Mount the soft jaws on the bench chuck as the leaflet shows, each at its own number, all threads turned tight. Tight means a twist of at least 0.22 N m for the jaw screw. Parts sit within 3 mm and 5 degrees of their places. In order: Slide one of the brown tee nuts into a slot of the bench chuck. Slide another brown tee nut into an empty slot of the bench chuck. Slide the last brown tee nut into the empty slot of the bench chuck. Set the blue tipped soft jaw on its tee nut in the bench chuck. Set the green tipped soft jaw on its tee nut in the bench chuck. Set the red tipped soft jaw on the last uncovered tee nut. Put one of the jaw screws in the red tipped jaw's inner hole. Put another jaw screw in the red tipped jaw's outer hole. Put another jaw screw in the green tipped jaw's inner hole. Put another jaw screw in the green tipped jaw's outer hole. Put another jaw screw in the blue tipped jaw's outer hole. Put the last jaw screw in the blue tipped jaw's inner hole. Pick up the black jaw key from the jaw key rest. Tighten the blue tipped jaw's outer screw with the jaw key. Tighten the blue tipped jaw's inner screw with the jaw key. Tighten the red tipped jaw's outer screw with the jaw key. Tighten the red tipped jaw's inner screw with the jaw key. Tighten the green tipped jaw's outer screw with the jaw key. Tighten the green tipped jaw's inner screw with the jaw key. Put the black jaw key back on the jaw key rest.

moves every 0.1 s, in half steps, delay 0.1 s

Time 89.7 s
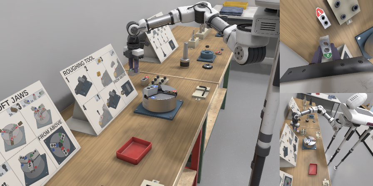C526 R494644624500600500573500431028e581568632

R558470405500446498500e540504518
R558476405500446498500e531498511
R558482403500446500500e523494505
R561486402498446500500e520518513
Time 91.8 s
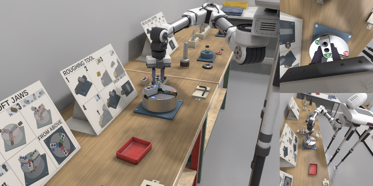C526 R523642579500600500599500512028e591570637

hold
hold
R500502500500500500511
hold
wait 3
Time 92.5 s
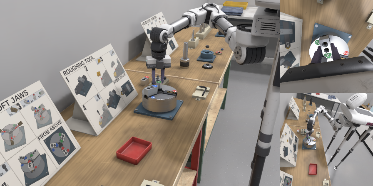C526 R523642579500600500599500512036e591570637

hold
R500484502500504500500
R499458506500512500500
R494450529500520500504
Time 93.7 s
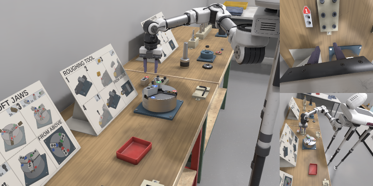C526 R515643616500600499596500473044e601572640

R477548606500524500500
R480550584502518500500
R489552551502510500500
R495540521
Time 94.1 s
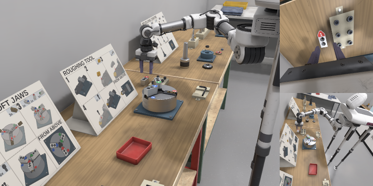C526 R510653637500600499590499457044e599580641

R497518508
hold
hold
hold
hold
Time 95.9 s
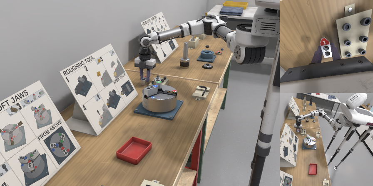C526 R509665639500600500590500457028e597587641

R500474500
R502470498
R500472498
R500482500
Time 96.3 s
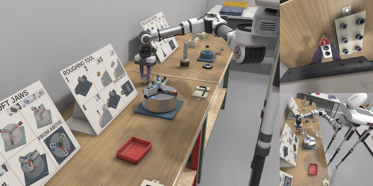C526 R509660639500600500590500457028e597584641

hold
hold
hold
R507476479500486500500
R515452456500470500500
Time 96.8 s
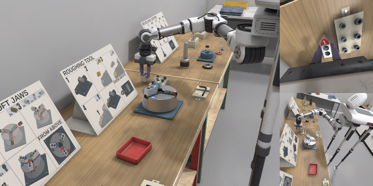C526 R509659639500600500590500457028e597583641

R524438431500456500500
R528436417500446500500
R531438410500442500500
R534440406498442500500
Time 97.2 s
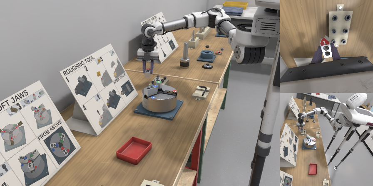C526 R513647626500600500599500485028e602576641

R534440404498442500500e511478495
R534442402500442498500
R535452400500442498500
R535462396498442500500
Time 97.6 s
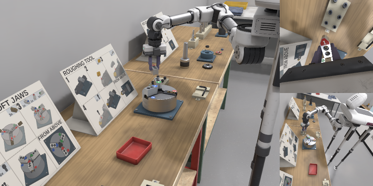C526 R520634606500600500596500528028e604570640

R536478392498442500500
R538492390500442500500
R538500390500442500500
R538506392498442500500
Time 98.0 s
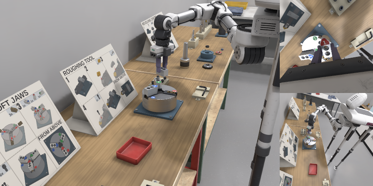C526 R528629583500600500575500566028e600567638

R531524410498446498500
R524542431500454500500e449528493
R514546460500472500500
R507538483
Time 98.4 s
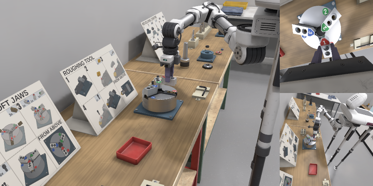C526 R535634564500600500544500590028e589570636

R501520496498498500500
hold
hold
hold
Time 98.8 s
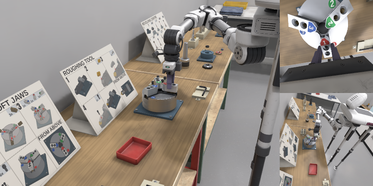C526 R536640561500600500539500592028e587573636

R500504500
R500508500
R500508500
R500508500
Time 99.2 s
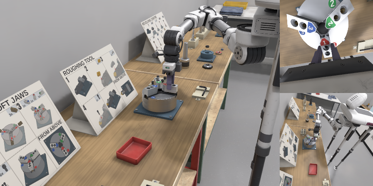C526 R536641561500600500539500592028e586573636

R500506500
R500506500
hold
R500502500
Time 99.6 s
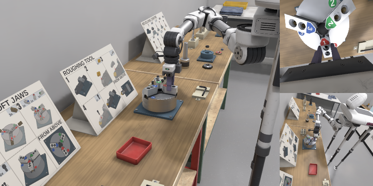C526 R536642561500600500539500592028e586574636

hold
hold
R500504500500500500511
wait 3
R500500500
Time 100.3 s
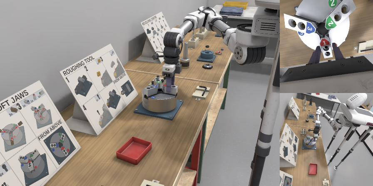C526 R536643561500600500540500592039e586574636

hold
R500486502
R499462504
R499452524500498500494
R498462554500496500500
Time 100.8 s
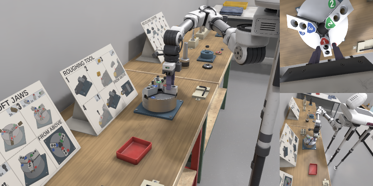C526 R536639562500600500540500592039e587572636

R498482585500496500488
R498500601500496500500
R497516607500496500500
R495530606500496500500
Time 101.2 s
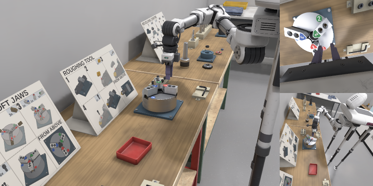C526 R535634578500600500537500593027e601573640

R495538604502496500500
R495544602
R495546602502496500500
R497546603e538534505
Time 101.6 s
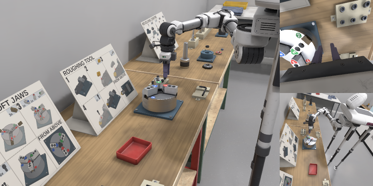C526 R534642600500600500534500594027e614580643

R498544601500496500500e534536505
R496542596
R496536584502496500500
R497528562
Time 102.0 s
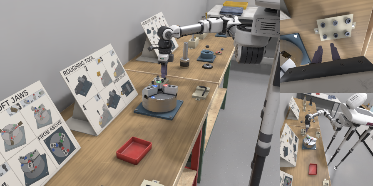C526 R534651622500600499532501595027e621587644

R499518536
R500506514
R499500504
hold
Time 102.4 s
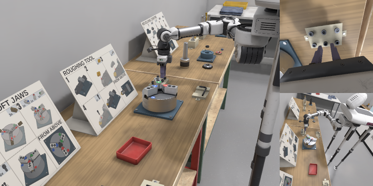C526 R533656631500600500530500595027e622589644

hold
R498506498500512500500
R499510496500524500500
R498514498500532500500
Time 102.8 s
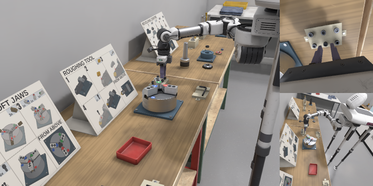C526 R533656631500600500536500593027e622589644

R498514498500532500497
R498518498500522500500
R498522498
hold
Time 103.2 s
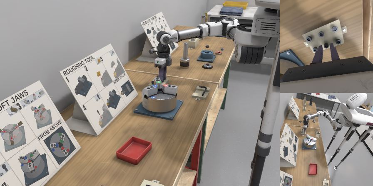C526 R533660630500600500553500585024e621590644

R500506500
hold
R500500500500500500476
hold
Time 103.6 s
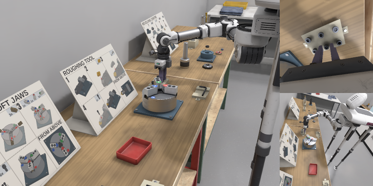C526 R533661630500600500553500585017e621592644

hold
hold
R500492500
R500480500
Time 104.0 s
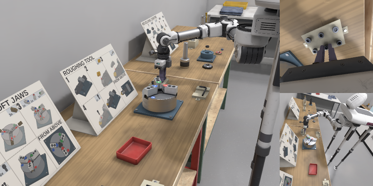C526 R533661630500600500553500585014e621591644

R500470500
R500468500
R500476500
hold
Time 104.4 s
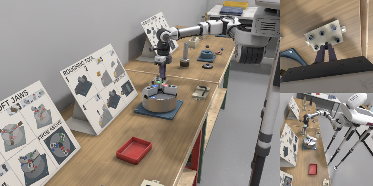C526 R533655630500600500553500585014e621589644

R500498500
hold
hold
R501476478500498500500
R503452452500496500500
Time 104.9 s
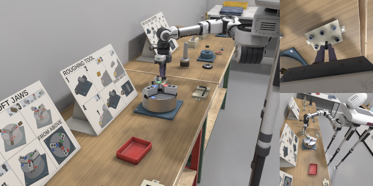C526 R533654630500600500553500585014e621588644

R503446422500494500500
R502452399500494500500e478480499
R502456389498494500500e466480497
R504458387498494500500
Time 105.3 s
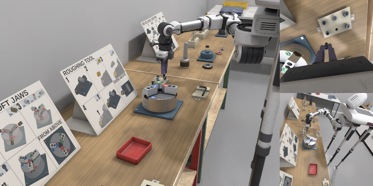C526 R533643612500600501549500587014e619582643

R504456387498492500500
R504456389500492500500
R504456389500494500500
R504458387498494500500
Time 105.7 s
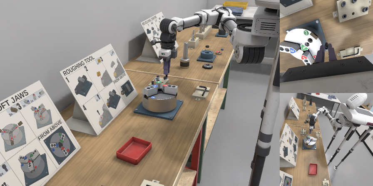C526 R534633588500600501544499590014e609576642

R504468389498492500500
R503480397498494500500
R503500426498496500500
R502514456
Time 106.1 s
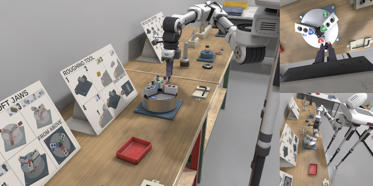C526 R535628566500600500540500591014e593568637

R501514482
R499504494500500500500
hold
hold
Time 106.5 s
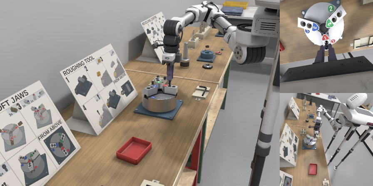C526 R535630562500600500540500592014e588568635

R499504504
R499510504
R498514502e495516503
R498516500e494514501
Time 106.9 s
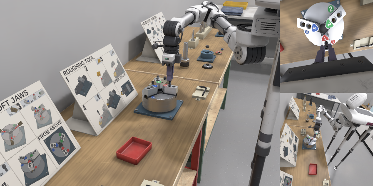C526 R535631562500600500540500592014e588568635

R500516500
R502514500
R500510500
R498508500
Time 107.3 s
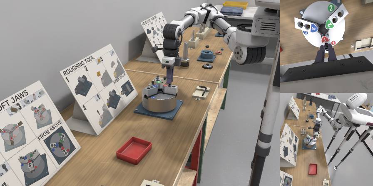C526 R535634562500600500540500592014e587570635

hold
hold
hold
R502506500
R502514500
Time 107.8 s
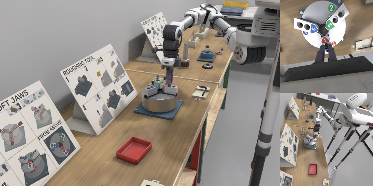C526 R535635562500600500540500592014e587571635

R500516500
R500514500500500500511
R500510500
hold
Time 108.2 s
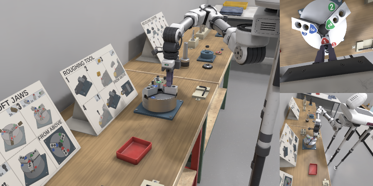C526 R535637562500600500540500592014e587572636

hold
hold
hold
R501506504
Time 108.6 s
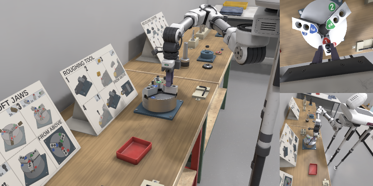C526 R535637562500600500540500592024e587572635

R502490516
R501472535500502500503
R502472567
R502488597500504500500
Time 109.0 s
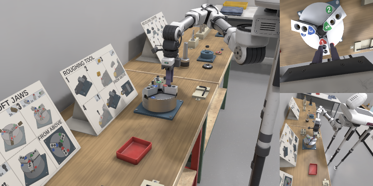C526 R535635566500600500540500591025e590571637

R502510611
R502526611500504500500
R504536610
R505540608500504500500e563536511
